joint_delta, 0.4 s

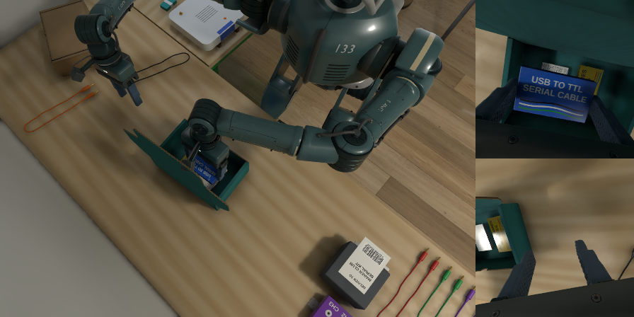R joints 101 71 -83 94 -77 96 -151, 460 -374 942, 13 21 -97, -4 -98 -22, 55. L joints 101 -5 -91 67 -89 89 -111, 498 -101 896, 18 -1 -98, -6 -100 0, 93. Torso joints 252. Base. Camera 701 158 1725, -30 -22 -93, -55 83 -2

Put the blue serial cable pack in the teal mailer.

R499480501456528522570500 L457481470492471460512497 B500500500
